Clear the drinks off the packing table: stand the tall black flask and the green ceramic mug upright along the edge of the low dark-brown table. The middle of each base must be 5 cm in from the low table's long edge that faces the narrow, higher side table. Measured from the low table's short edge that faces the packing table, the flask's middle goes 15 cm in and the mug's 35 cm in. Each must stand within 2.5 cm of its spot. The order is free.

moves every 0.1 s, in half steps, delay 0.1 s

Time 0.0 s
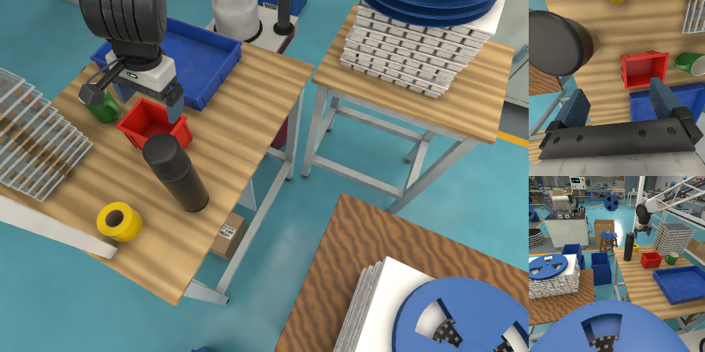C564 R444611344482598492409486539094e465497489

hold
R494502506499502501500
R484506513497506503500
R469512525496512504500
R452520540492518508500
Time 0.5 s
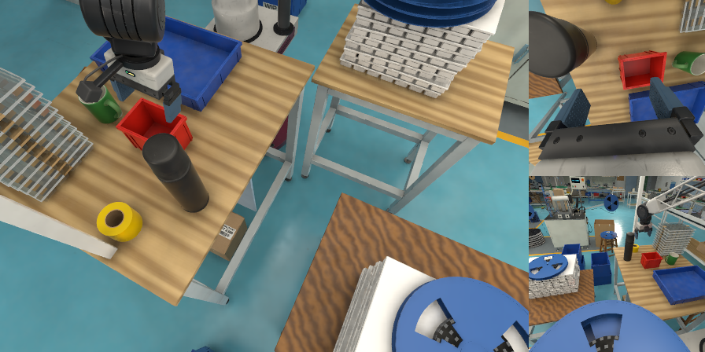C564 R442612346480598491410485542094e465496490

R439522549487526510500
R434524555486530511500
R431526555486532514500
R435524554484532516500
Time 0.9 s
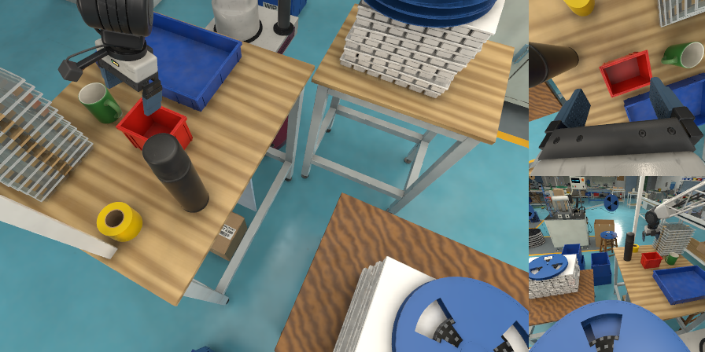C564 R429617356471595488422484560094e464495498

R436524552484532516500
R439522549486532514500
R441522551486534514500
R439522549486534514500
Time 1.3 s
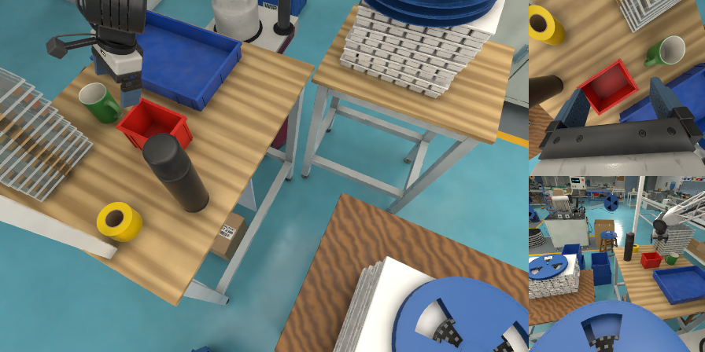C564 R415622367458590486440484578094e463495504

R441522551484532516500
R439524549484532516500
R439524549486532514500
R436528552486532514500
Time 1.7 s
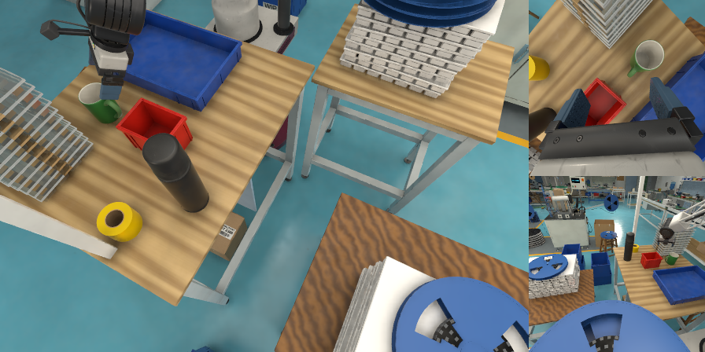C564 R402627378446583488462489592094e462496508

R435532554486532514500
R432536554486532514500
R439540547487528513500
R450540535490522510500
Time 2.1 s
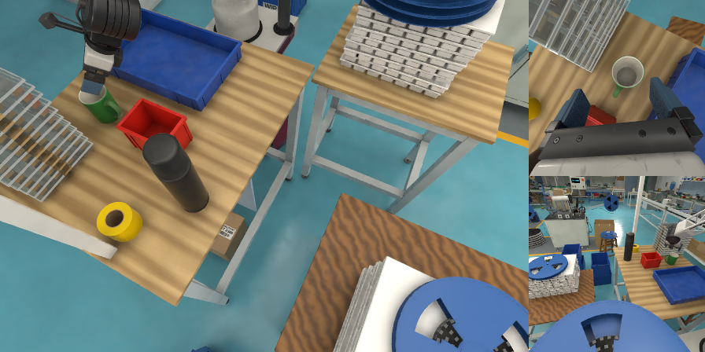C564 R388634389436576493486497599094e460498508

R466534520493514507500
R480528508
R493518501
R497508500
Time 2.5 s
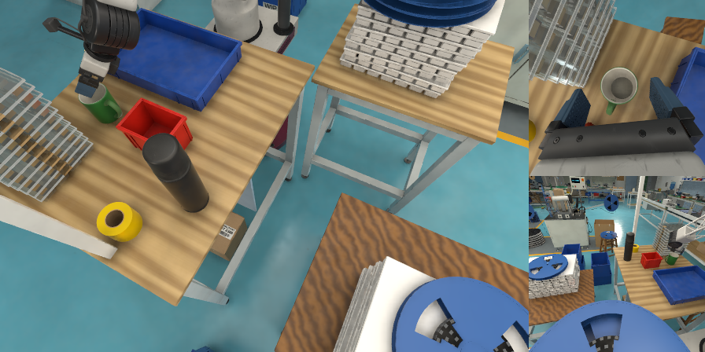C564 R382641393432573496494500600094e458501505

hold
hold
R500500500
R497510500
R493524499
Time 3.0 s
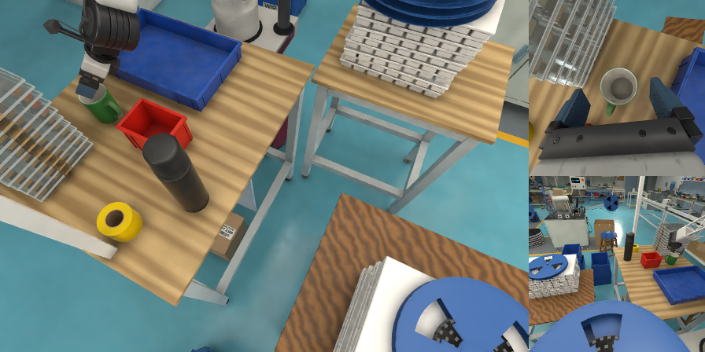C564 R382642393432573496494500600094e457501504

R484546499
R479562499
R476566499
R479556499
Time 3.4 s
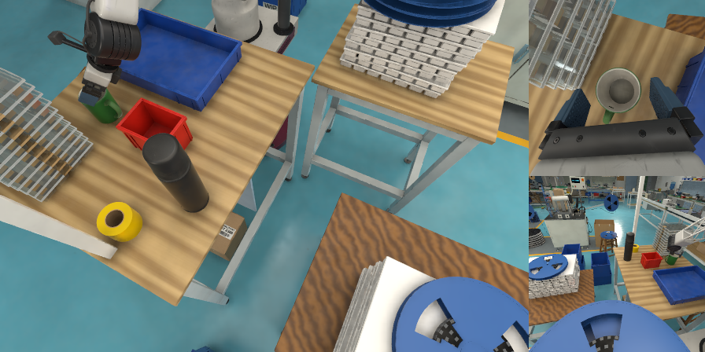C564 R379651393432573496494500600094e454504498

R486544500
R492526500
R494512500
hold
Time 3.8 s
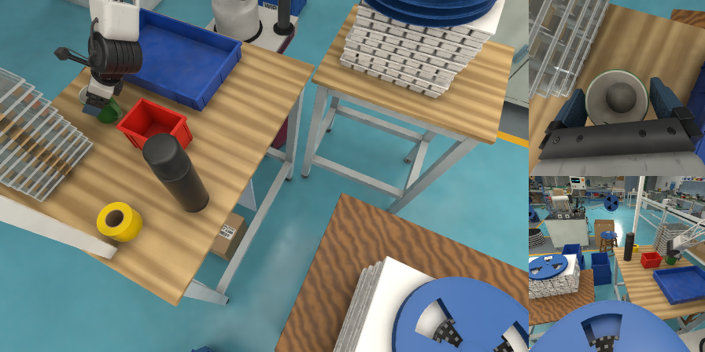C564 R375660393432573496494500600094e450507491

R500500500
R501500501500500500460
R500500500500500500460
R500500500500500500460
hold
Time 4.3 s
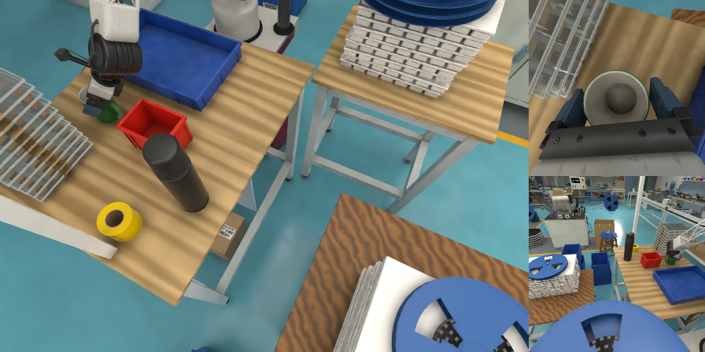C564 R375661393432573496494500600086e450508491

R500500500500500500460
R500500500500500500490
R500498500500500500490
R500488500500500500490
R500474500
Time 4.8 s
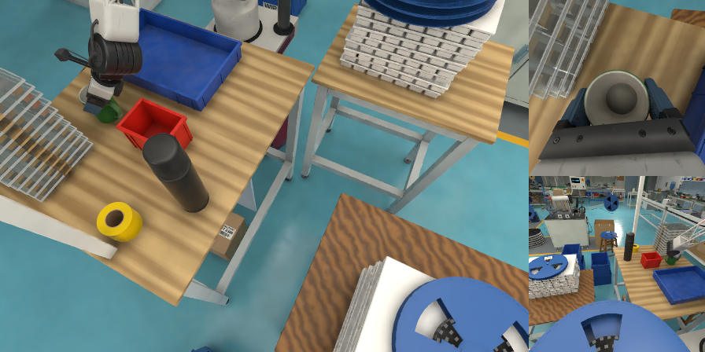C564 R375660393432573496494500600079e450508491

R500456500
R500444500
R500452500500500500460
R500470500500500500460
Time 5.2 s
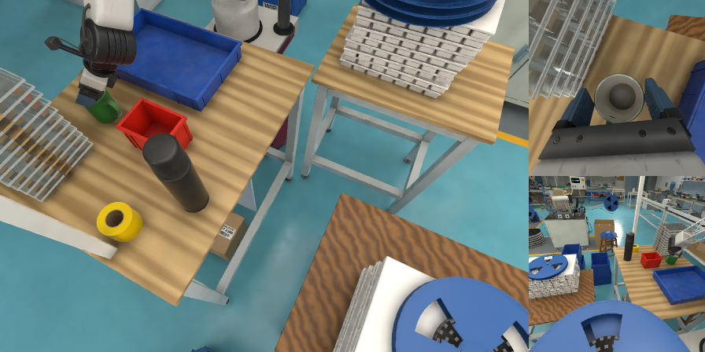C564 R375651393432573496494500600080e452505496

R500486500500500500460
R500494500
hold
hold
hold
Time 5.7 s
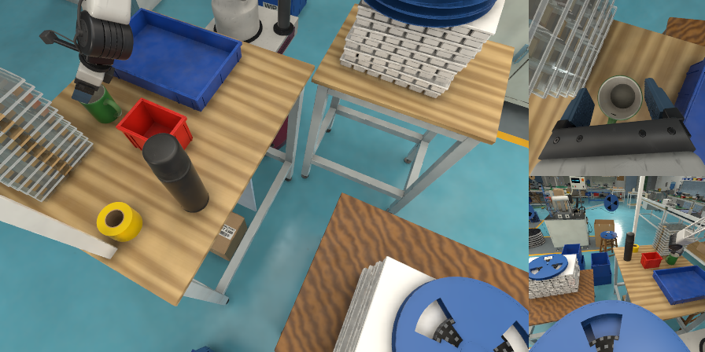C564 R375648393432573496494500600080e454503499

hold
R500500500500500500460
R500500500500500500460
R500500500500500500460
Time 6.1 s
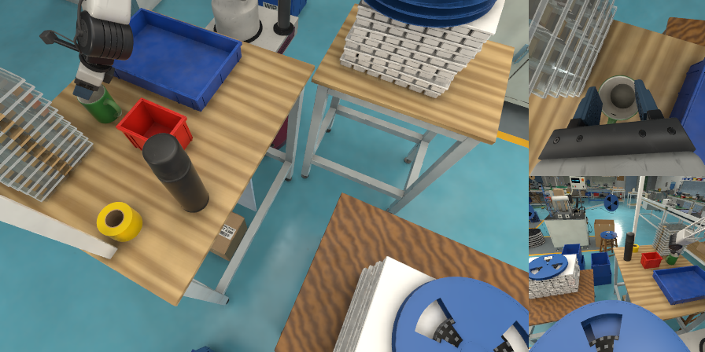C564 R375648393432573496494500600046e454503499

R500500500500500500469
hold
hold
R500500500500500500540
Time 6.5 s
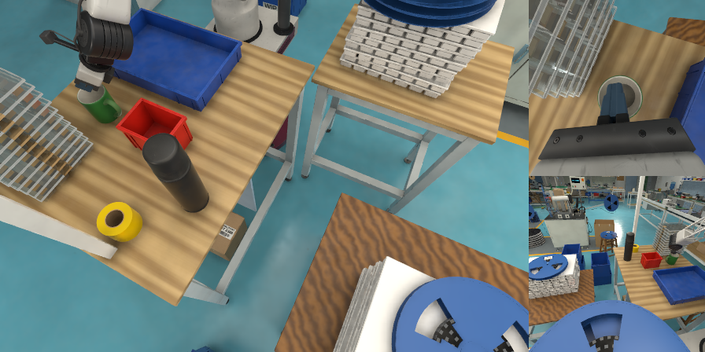C564 R375648393432573496494500600000e454503499

R500500500500500500540
R500500500500500500540
R500500500500500500540
R500500500500500500540
R500500500500500500540
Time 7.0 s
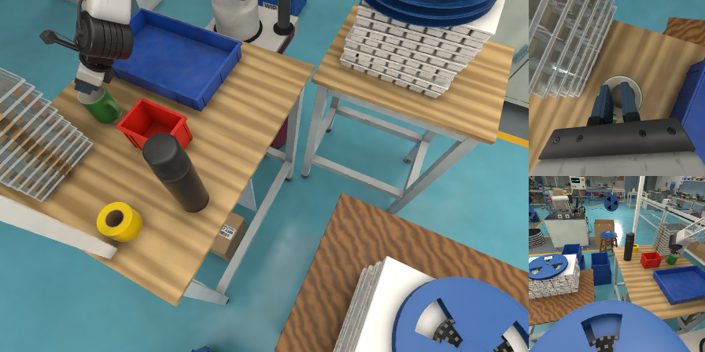C564 R375648393432573496494500600024e454503499

R500500500500500500540
R500500500500500500540
R500500500500500500535
hold
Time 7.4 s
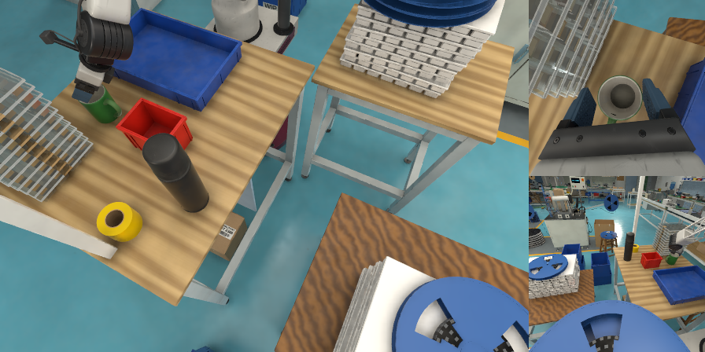C564 R375648393432573496494500600081e454503499

hold
hold
R503504500
R507510501
R508522500
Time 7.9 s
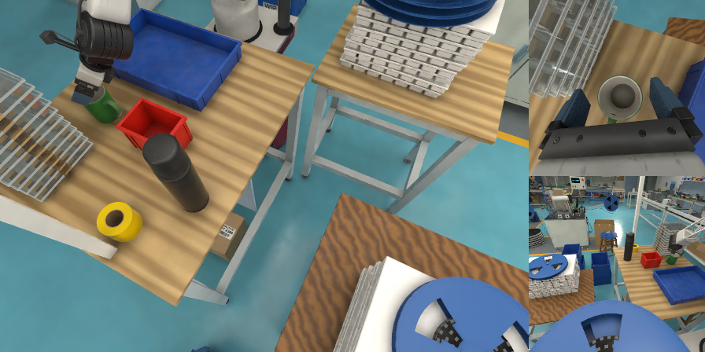C564 R375648393432573496494500600094e454503499

R504536499
R497544500
R492542500
R489534500
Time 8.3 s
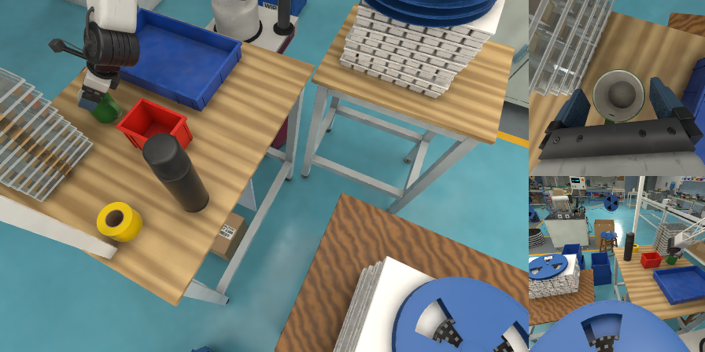C564 R376655393432573496494500600094e452505495

R492522500
R494512500
R499506499
hold
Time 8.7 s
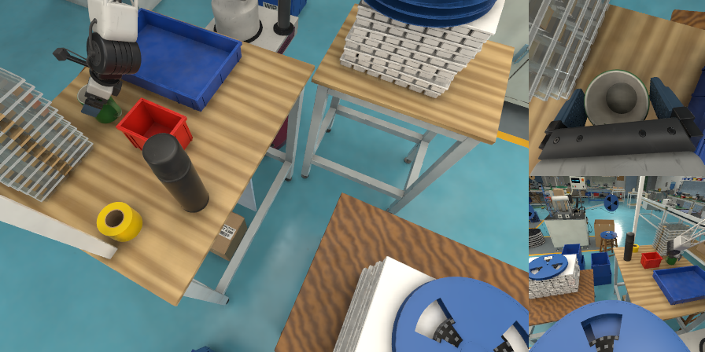C564 R374660393432573496494500600094e450508491

hold
R500498500500500500460
R500500500500500500460
R500500500500500500460
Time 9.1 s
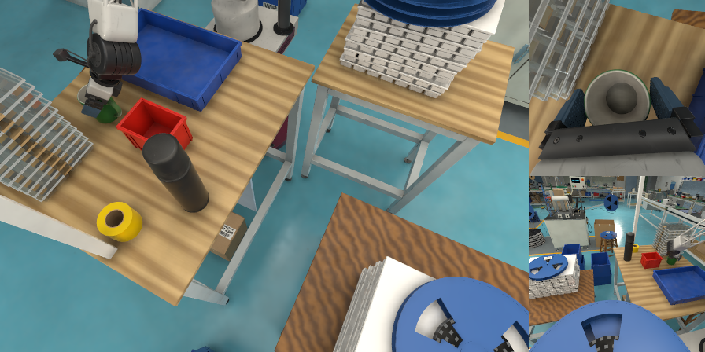C564 R374661393432573496494500600094e450508491

hold
R500500500500502500460
R500500500500500500490
R500494500500500500490
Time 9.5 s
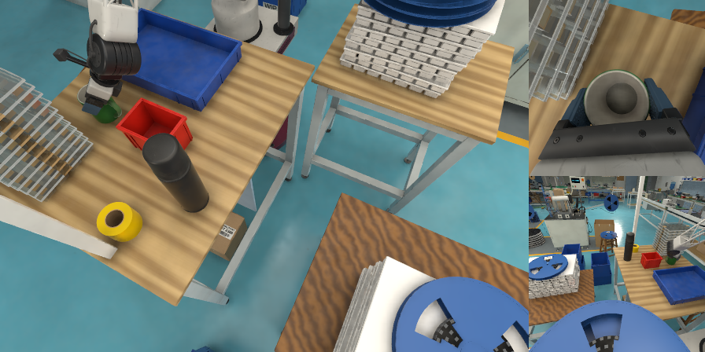C564 R374661393432573496495500600078e450508491

R500482500500500500490
R500466500
R500450500
R500444500
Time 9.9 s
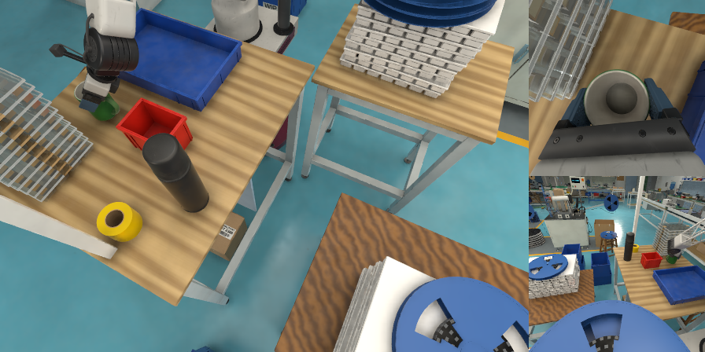C564 R374656393432573496494500600078e451506493

R500454500
R500476500
R500490500
hold
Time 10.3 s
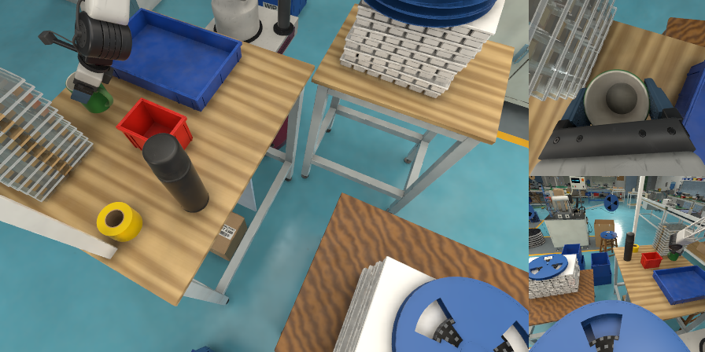C564 R374648393432573496494500600078e453503498

hold
R500486500
R501470499
R506444497
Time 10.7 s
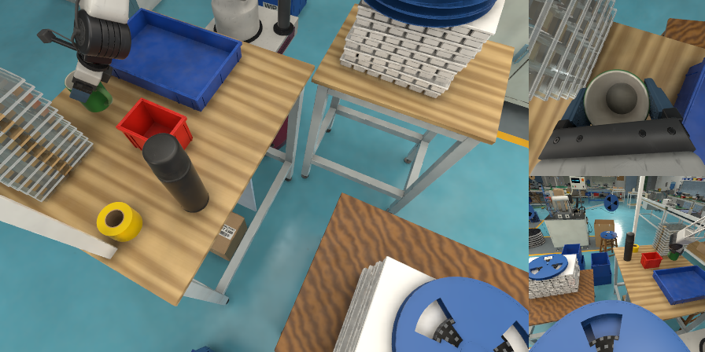C564 R374646393432573496494500600078e453503499

R514426494
R540420486500496500500
R566430476500492500500
R589448468500484500500
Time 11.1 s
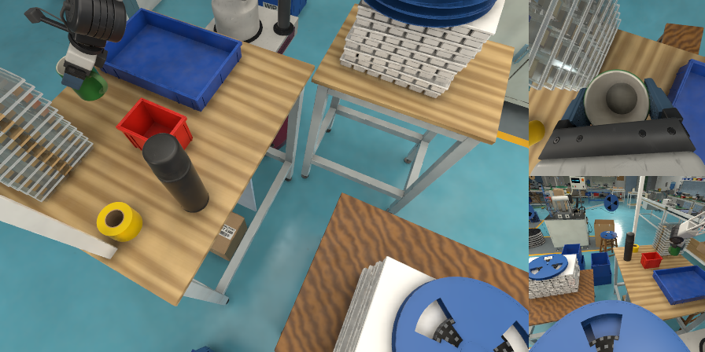C564 R380632391432573495492500600078e458499507

R600466462500476500500
R606482459500472500500
R607492458500470500500
R609496459500470500500
